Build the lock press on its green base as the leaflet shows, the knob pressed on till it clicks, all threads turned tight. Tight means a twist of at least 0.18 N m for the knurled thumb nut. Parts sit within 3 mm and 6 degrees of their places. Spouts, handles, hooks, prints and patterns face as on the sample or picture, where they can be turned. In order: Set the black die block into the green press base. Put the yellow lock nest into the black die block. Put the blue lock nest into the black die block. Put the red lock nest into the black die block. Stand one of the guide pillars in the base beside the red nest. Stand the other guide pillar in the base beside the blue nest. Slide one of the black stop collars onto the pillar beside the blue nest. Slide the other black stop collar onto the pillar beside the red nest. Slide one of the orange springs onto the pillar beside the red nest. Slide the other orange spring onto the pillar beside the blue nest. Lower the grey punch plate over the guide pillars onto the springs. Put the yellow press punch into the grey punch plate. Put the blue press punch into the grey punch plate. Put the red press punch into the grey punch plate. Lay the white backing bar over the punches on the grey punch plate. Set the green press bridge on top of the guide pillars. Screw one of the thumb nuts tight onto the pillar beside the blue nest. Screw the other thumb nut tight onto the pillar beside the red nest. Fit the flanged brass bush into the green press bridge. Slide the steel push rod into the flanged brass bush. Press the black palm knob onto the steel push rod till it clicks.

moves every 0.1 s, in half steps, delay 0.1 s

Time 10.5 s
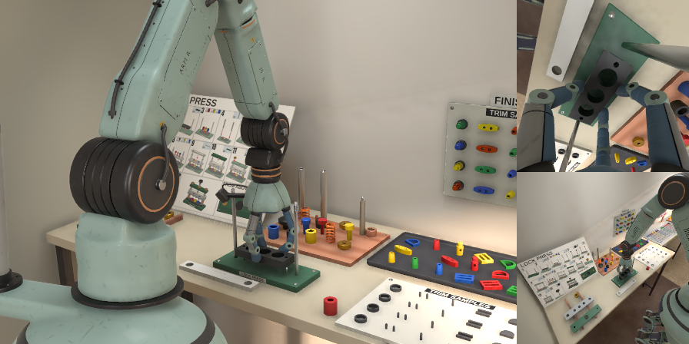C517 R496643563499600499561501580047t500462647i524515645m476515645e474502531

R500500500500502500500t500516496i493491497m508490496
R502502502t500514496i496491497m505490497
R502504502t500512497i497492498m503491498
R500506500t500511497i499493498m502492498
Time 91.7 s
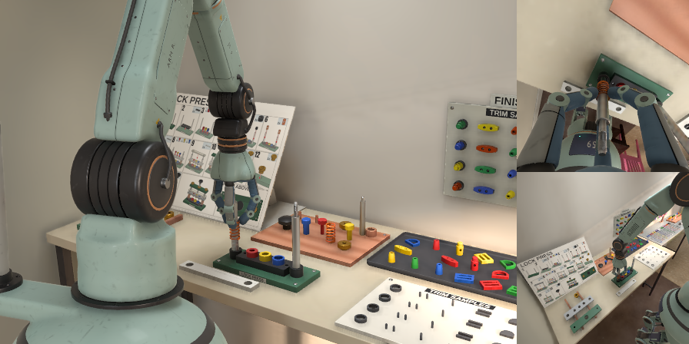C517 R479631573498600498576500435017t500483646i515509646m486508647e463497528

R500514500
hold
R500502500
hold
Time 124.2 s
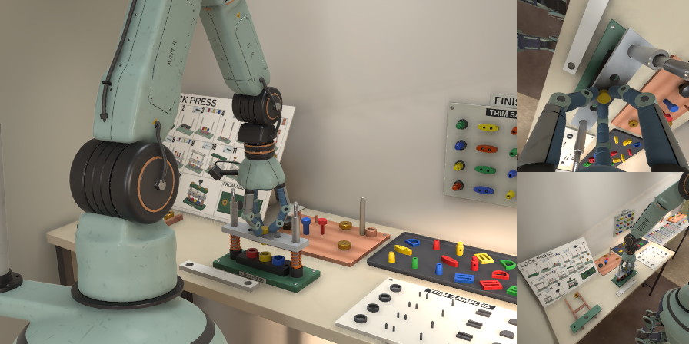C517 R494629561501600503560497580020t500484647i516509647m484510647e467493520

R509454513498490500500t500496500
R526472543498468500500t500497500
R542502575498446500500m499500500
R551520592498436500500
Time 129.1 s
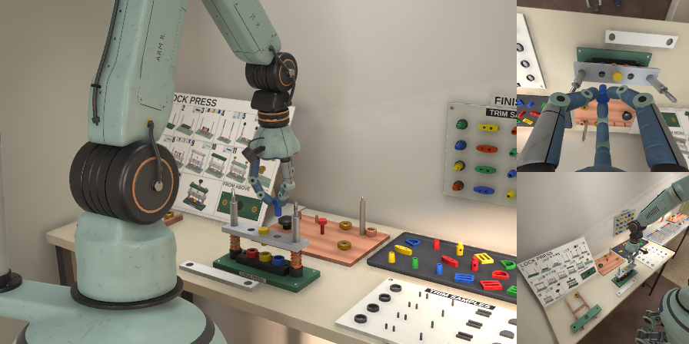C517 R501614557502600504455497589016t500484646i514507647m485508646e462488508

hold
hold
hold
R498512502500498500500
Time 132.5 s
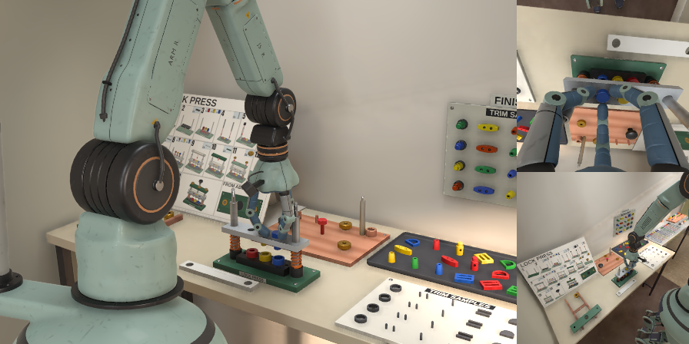C517 R500628556502600502454499589026t500479646i518510647m481511647e469493517

R519430532500522500500t500499500
R532454558500540502500
R544498579500554502500
R553530592500562502500
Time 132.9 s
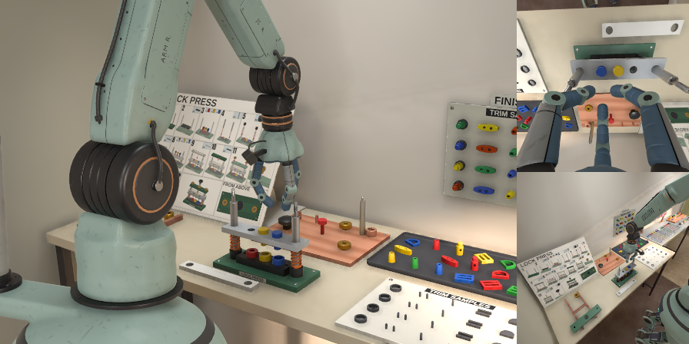C517 R504615563502600502469498595027t500478646i519510647m481511647e466490514

R554538596500566502500
R553538594502566502500
R551538592502564502500
R553540592502566500500
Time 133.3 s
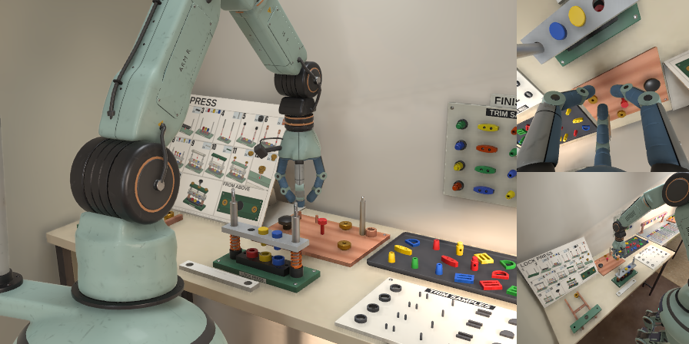C517 R516622583500600500516499599028t500478646i519511647m481511647e476502529

R553544592500564500500
R539548572500550500500
R522554542502530500500
R508542517502512498500
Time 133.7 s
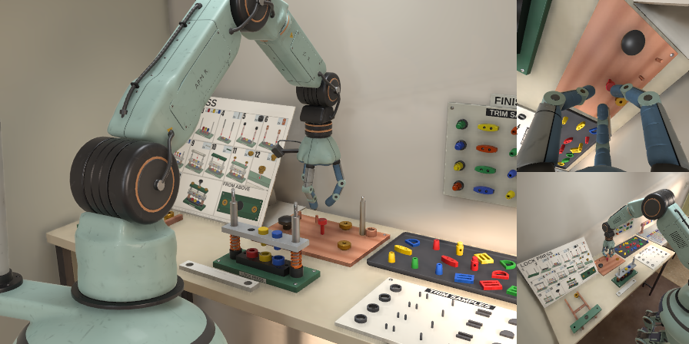C517 R526632601499600499558501582028t500478646i519511647m481511647e485519543

R504522502
hold
hold
hold
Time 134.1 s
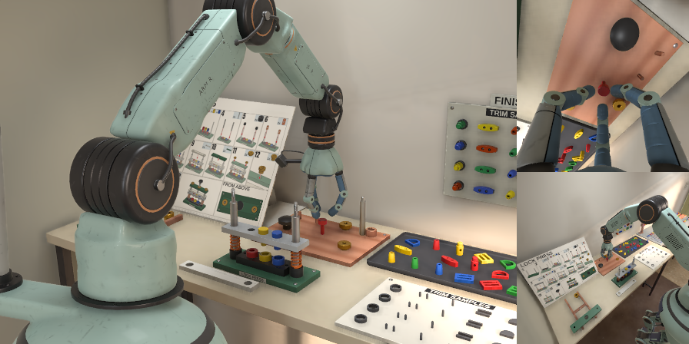C517 R527637603500600500562500578028t500478646i519511647m481511647e487523546

R500520500502500500500
R500536500502500502500
R500530500
hold
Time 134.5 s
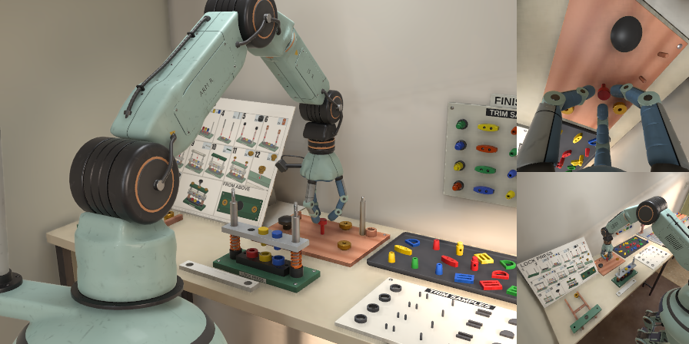C517 R527641603499600501562500578028t500478646i519511647m481511647e488525547

R500500500
hold
Rt500505500i495498500m505497500
hold
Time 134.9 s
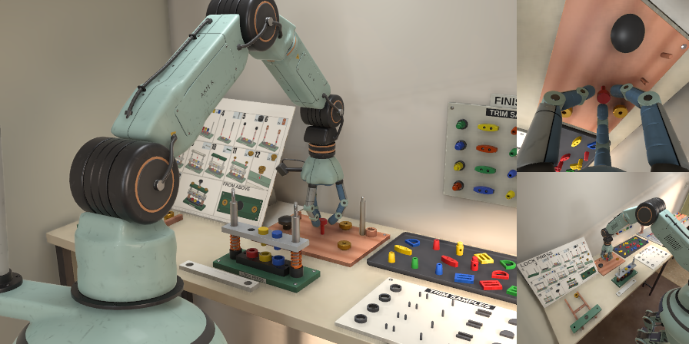C517 R527642603499600501562500578028t500478646i519511647m481511647e488526547

Rt500505500i495498500m505497500
Rt500505500i495497500m506497500
Rt500503500i500500499m501500499
Rt500503498i494497497m506497496
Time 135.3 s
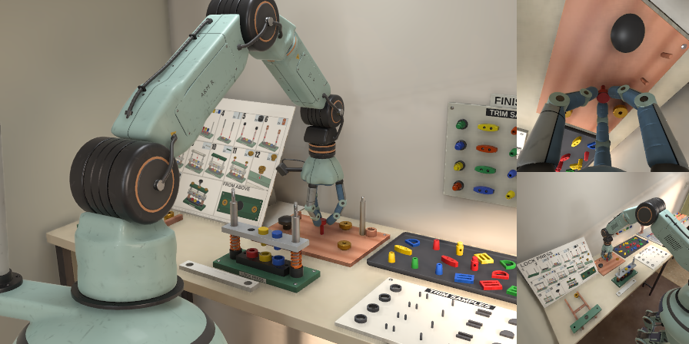C517 R527642603499600501562500578018t500483647i515509647m485508648e488526547

Rt500506496i490494494m511494493
Rt500509495i486492492m514492492
Ri487493493m513493493
hold
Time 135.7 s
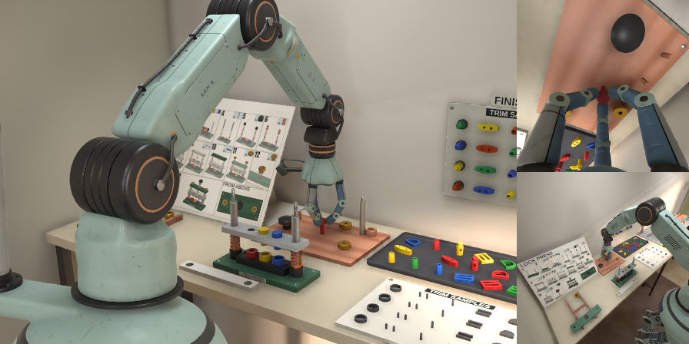C517 R527643603499600501562500578016t500484646i515508646m486507646e488526547

hold
R498474498500502500500
R491448491500508500500
R467442468500526500500
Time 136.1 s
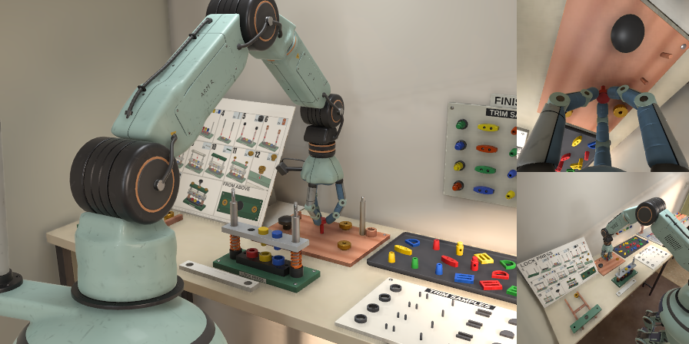C517 R527641603499600501563500578016t500484646i515508646m486507646e488525546

R443448448500544500500
R434452439500554500500
R430452434500556502500
R430454434498556502500
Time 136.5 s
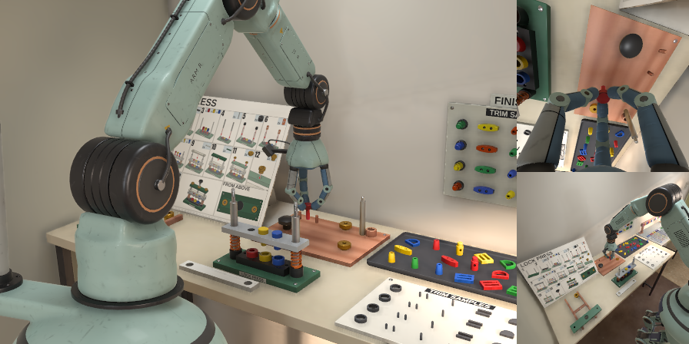C517 R517629594500600502582499557016t500484646i515508646m486507646e480510537

R430454434498558502500
R430454434498556502500
R428454434500556502500
R432458437500556502500
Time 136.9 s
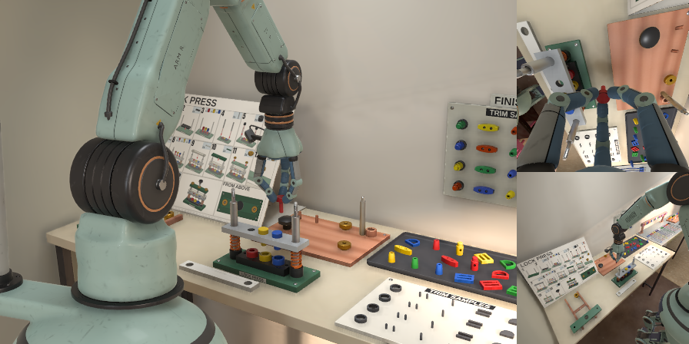C517 R504620581499600501597500523016t500484646i515508646m486507646e469496524

R436468439498554504500
R456500459498536504500
R478530480498518502500
R492528495
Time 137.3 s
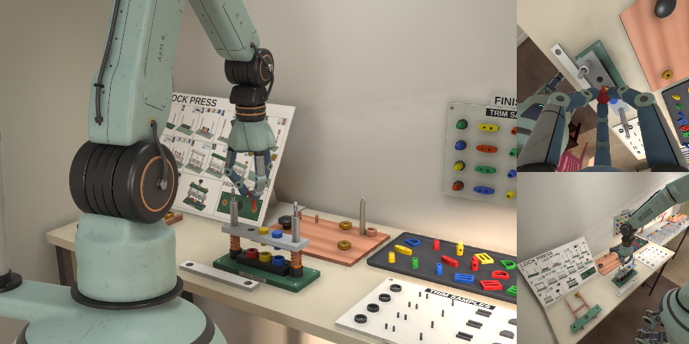C517 R488613567499600502598502481016t500484646i515508646m486507646e460489512

R498510500
R500500500500500500500i487495494m512493494
hold
hold
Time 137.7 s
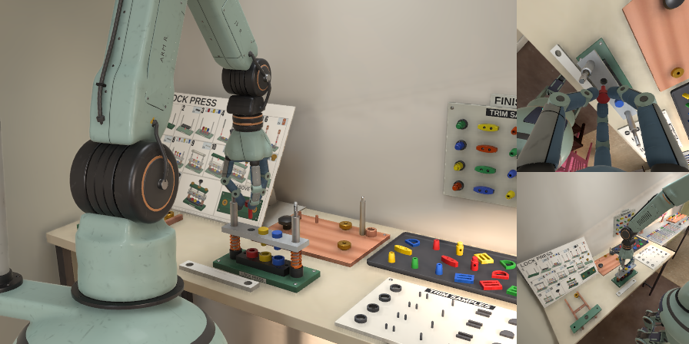C517 R487617566498600501598502478016t500484646i514508646m486507646e461489514

R502508502
R500520502500502498500
R500532502
R500540500
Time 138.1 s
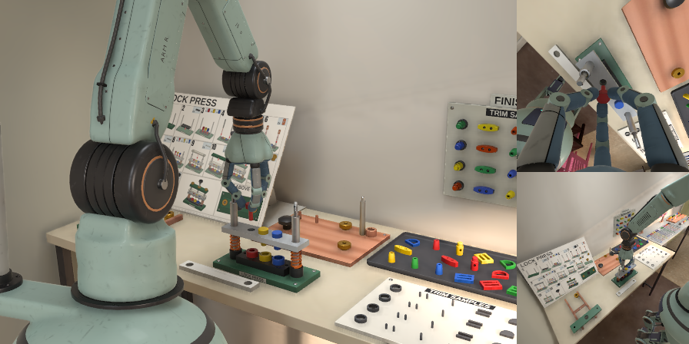C517 R488619567499600501598501478016t500485646i514509646m485507646e461490515

R500540500i488493494m514494494
R500534500
R500526498
R500516498
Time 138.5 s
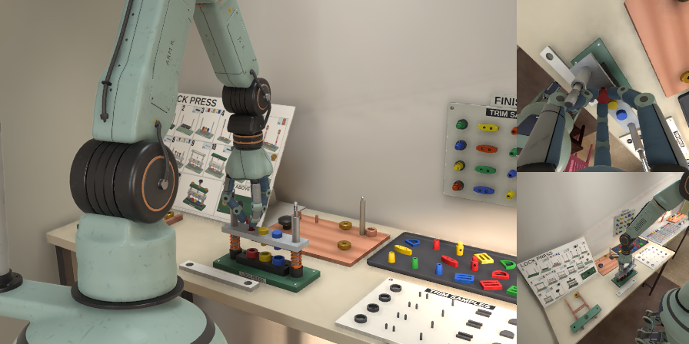C517 R488627567499600501597501477016t500485646i514508646m486507647e464493521

R500508500
hold
hold
Rt500506497i490496495m510495495
Rt500502499i496498499m503498499
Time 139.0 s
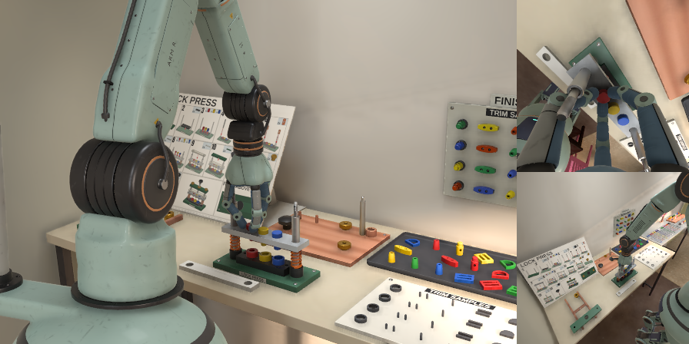C517 R488629566499600501597501477016t500485646i515508646m486507647e465494523

Rt500499500i501500500m499501500
Rt500497500i503502500m497502500
Rt500496500i503502500m497502500
hold
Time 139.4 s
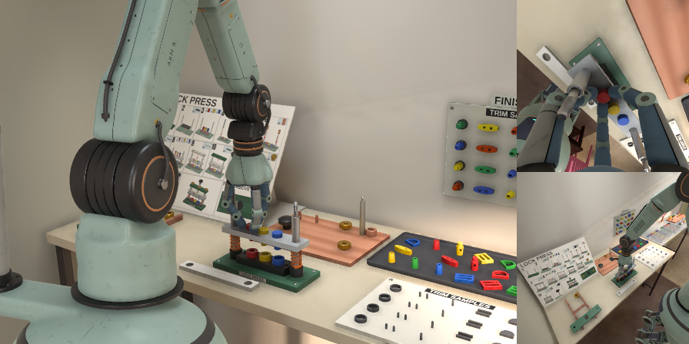C517 R488629566499600501597501477021t500482646i517509647m484509647e465494523

Rm497502500
hold
R500498500
R500486500t500499501m500500499
R500476500
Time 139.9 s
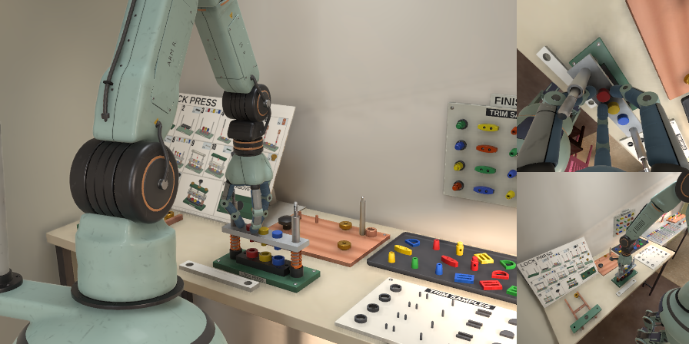C517 R488629566499600501597501477026t500480646i518510647m481511647e465494522

R500482500
R500492500
hold
hold
R500476500t500495500i505503500m495503501
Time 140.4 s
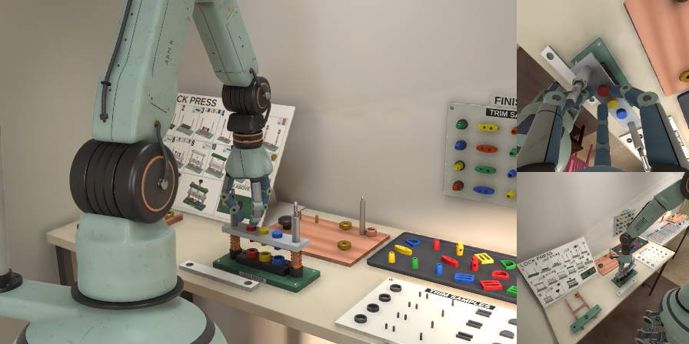C517 R488625566499600501597501477026t500479647i518510647m481510646e464493520

R500446498t500489500i510506500m490506501
R498420498500498498500
R494410495500492498500m494504500
R485424490500470500500
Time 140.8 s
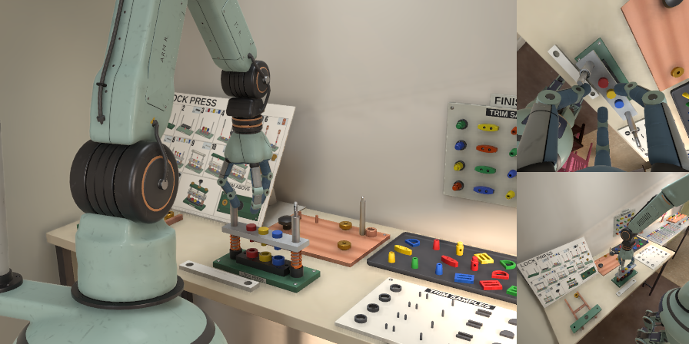C517 R487615566500600501598500478044t500470647i526515647m474515647e460489513

R473454485498446500500
R468480483498434500500
R466498480498430500500
R464506480498428500500
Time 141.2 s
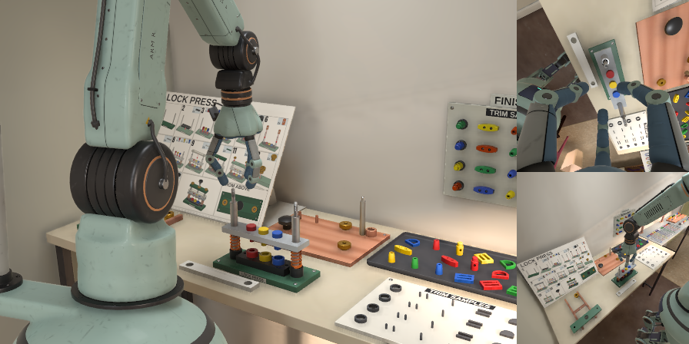C517 R482604564500600501599500512049t500468647i528516647m471516647e454485503

R464506482498430500500
R466512480498430500500
R468526481498432502500
R475556487500452502500
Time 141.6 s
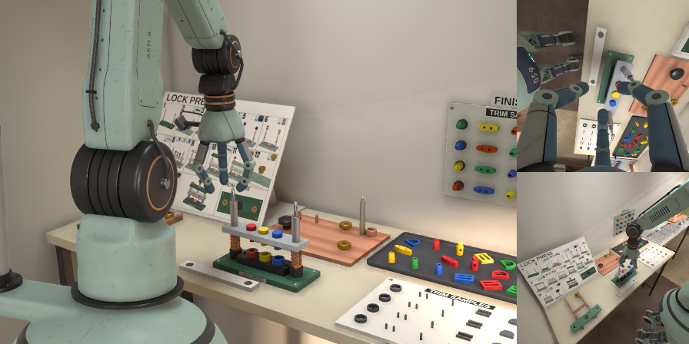C517 R475606559501600500579499562049t500468647i528516647m471517647e452484499

R486586495500472500500
R494602499500488500500
R498602502
R500604500
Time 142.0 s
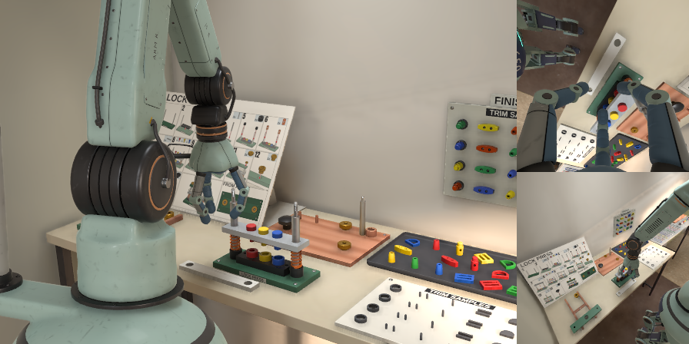C517 R471622557500600500561500580049t500468647i528516647m471517647e455487510

R500598500
R500576502
R500556500
R500530500
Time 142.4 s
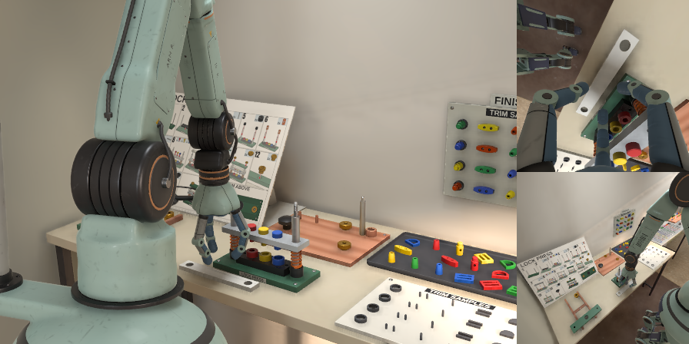C517 R471642557500600500561500579049t500468647i528516647m471517647e462497529

hold
hold
hold
R500508500500500502500
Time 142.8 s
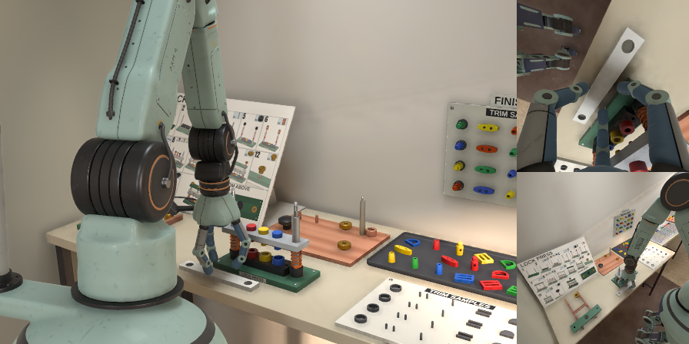C517 R471646557500600500561500579049t500468647i528516647m471517647e463500533

R498516500
R498516498
R498512498
R498506498
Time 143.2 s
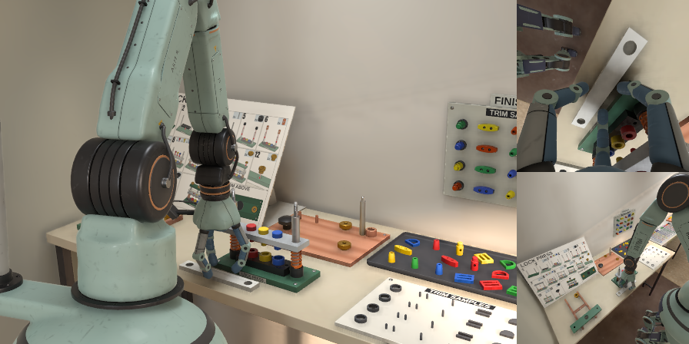C517 R471649557500600500561500579049t500468647i528516647m471517647e464502535

R498502496
R497500494
R495500493
hold
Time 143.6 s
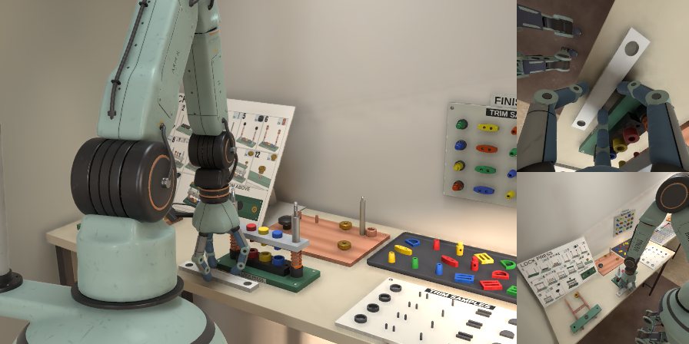C517 R470649556500600500561500579049t500468647i528516647m471517647e464502535

hold
hold
R502502502
R504504504
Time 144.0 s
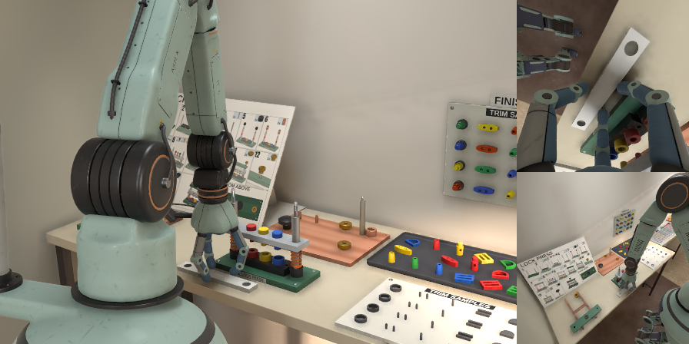C517 R470649556500600500561500579049t500468647i528516647m471517647e464502535

R504508502
R502510502
R500508500
R500506500
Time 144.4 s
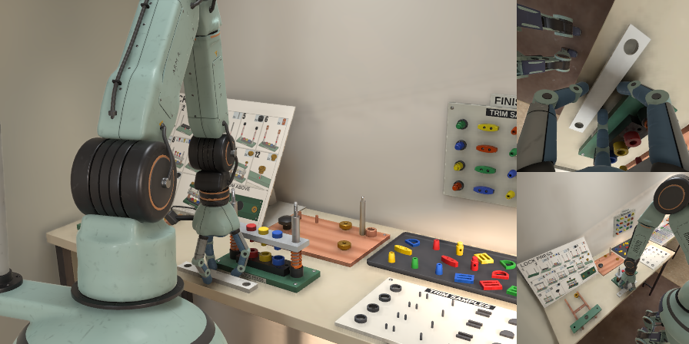C517 R471651556500600500561500579049t500468647i528516647m471516647e464503537

R500506500500498500500
hold
Rt500499500
Rm501500500
Rt500505500i496498500m505498500
hold
